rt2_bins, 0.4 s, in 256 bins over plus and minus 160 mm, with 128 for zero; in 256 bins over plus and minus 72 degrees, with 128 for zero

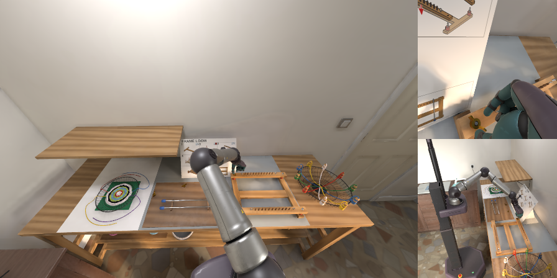R 638 -170 101, -9 16 -98, 46 -87 -18, 13, tips 16 28 124, 15 67 125, 7 44 75, -10 40 66, -21 39 60. Base. Camera 29 139 888, 78 -15 -60, -19 -98 0

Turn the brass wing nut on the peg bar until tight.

0 129 129 129 129 128 210 222 128 128 128 128 128 128 128 128 128 128 128 128 128 128 128 128 128 128
